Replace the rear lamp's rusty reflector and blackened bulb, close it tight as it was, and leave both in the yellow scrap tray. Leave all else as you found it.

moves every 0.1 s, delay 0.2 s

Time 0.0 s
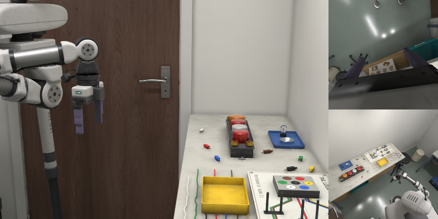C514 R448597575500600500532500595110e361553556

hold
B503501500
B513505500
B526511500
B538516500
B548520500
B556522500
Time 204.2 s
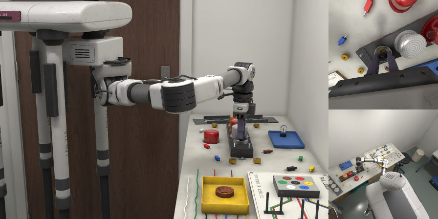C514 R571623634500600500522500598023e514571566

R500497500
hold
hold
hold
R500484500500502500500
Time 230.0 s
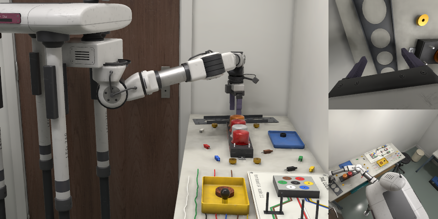C514 R582627734500600500509500400098e546563653

R500499500500500500500
hold
R500500500
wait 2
R500506500500501500500
R501512500
R501514500
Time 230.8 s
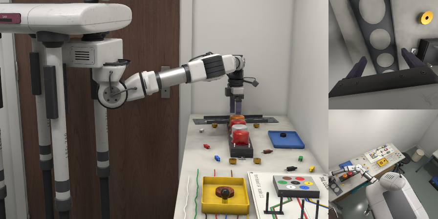C514 R582629734500600500508500400098e546564653

R500512500
hold
R500502500
hold
R500500500500500501460
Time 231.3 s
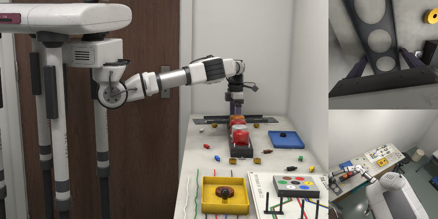C514 R582634734500600500507500400098e546566653

R500500500500500501460
R500500500500500500460
hold
hold
R500500500500500500460
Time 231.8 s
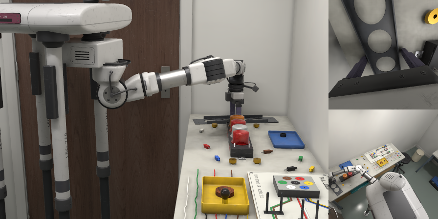C514 R582634734500600500507500400094e546567653

R500500500500500500490
R500500500500500500490
R500500500500500500490
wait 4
R500482500
R500465500
R500454498
R499458492500498500500
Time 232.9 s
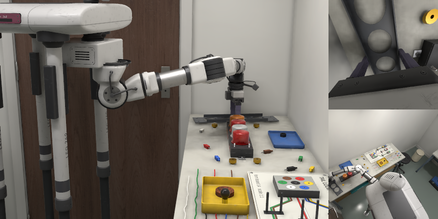C514 R582630734500600500507500400083e546566653

R498466476500489500500
R496475459500477500500
R495484447500470501500
R494490443500468501500
R494494442500468501500
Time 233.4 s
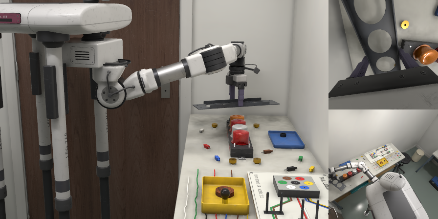C514 R581612723501600500529500404083e545556643

R493495441500468501500
R493495441499468501500
R494495441499468501500
R494495441499468501500
R494496441500468501500
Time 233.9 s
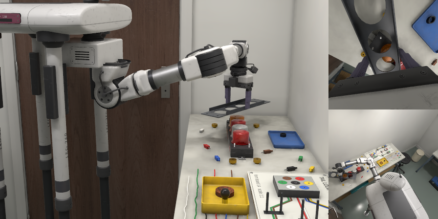C514 R577609693501600500576500435083e542553614

R494499443500466501500
R494505448500467501500
R496514463499479501500
R497520478
R499515491500499500500
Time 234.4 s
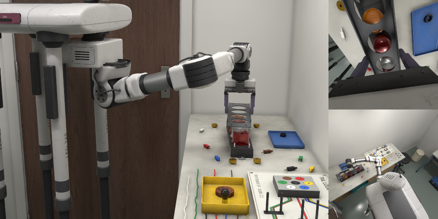C514 R574610665500600501599500488083e531557589

hold
R500499500500500500500
R500499500
hold
R501502500
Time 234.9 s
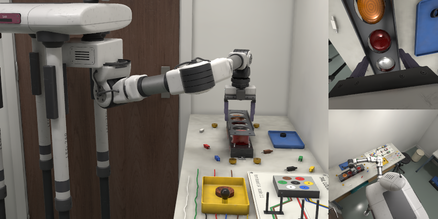C514 R573614661500600500600500490083e529561584

R501504500
R500505500
R500505500
R500505500
R500505500
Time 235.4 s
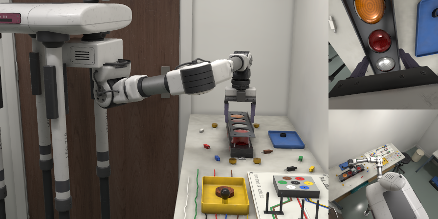C514 R574616661500600500600500490083e529561584

R500505500
R500505500
R500505500
R500505500
R499505500
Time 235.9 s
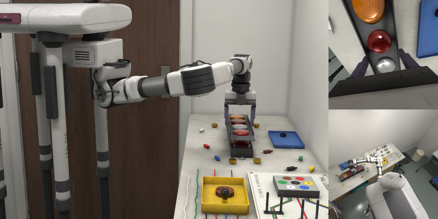C514 R574619661500600500600500490083e530563584

R499505500
R500505500
R500505500
R500505500
R500505500
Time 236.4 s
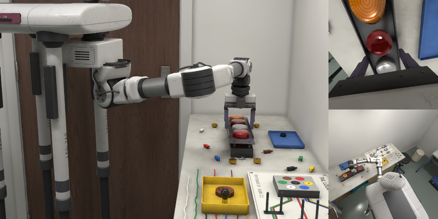C514 R574622661500600500600500490083e530564583

R500505500
R500505500
R500505500
R500504500
R500503500
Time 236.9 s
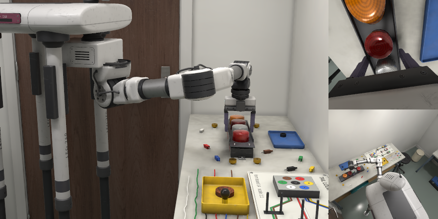C514 R574625661500600501600500490083e530565583

hold
hold
R500500500500500500500
hold
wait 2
R500499500
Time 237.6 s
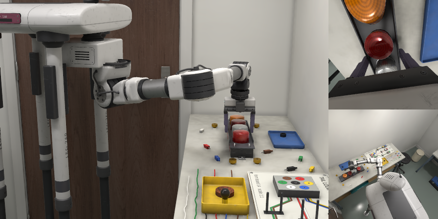C514 R574626661501600501599499490083e530566583

hold
hold
hold
R500500500500500500515
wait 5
R500497500
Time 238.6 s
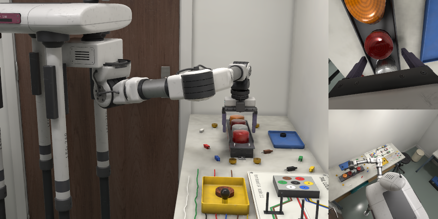C514 R574625661501600501600499490098e530566583

R500485499499496501500
R501473501498493501500
R504470509499491501500
R510475518500488500460
R518483532500478500460
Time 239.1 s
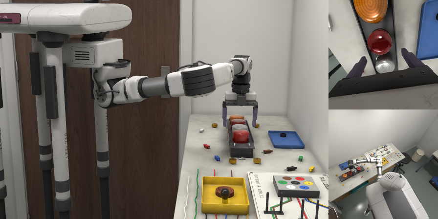C514 R574618661500600500600500496098e530563584

R524491542500468500460
R526498548500466500460
R527502548500468500460
R527504549500470500471
R528504549500470500500
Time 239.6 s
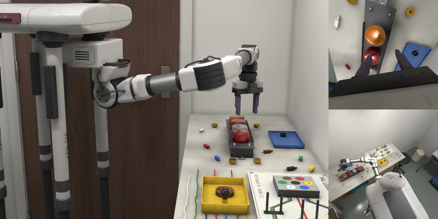C514 R585612680500600500591500541059e539562601

R527507548500467500500
R525512544500466500500
R519521533500475499500
R512528520500485499500
R506532508500491499500
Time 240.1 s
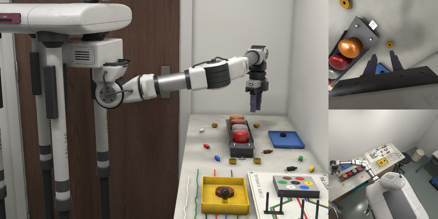C514 R598616704499600500555501583036e548566629

R502530502500493500500
R500520500500496500500
hold
hold
hold
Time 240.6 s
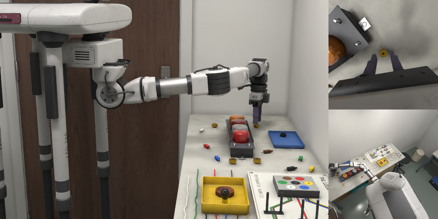C514 R601629707499600499544501590036e549573635

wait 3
R500509500501499499500
R501517500501499499464
R501515499
R500506500
hold
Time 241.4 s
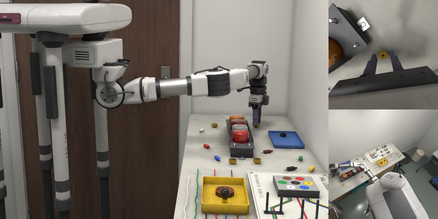C514 R601632707500600500543500590036e549575634

hold
hold
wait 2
R500485500500497500500
R500471500500493500500
R496463499500488500500
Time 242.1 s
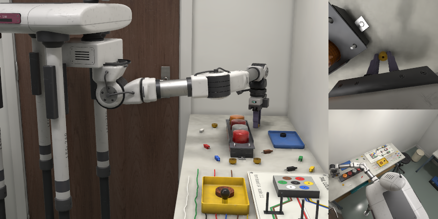C514 R601634707500600500543499590023e549576634

R490467497499482501500
R484474495499469501500
R480482495500457501500
R477490494500450501500
R476495493500450501500
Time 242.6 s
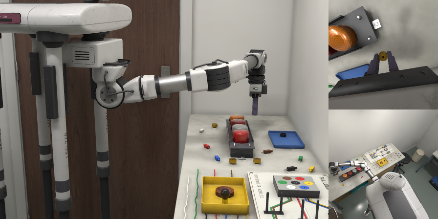C514 R597619706500600500515500599023e548568632

R479501494500456501500
R484506495500465501500
R490513497499476501500
R494518498499485501500
R497518500500493500500
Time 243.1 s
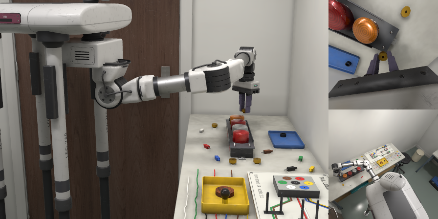C514 R586617703500600500440500580023e547568623

R499514500
R500507500500500500500
hold
R501502500
hold
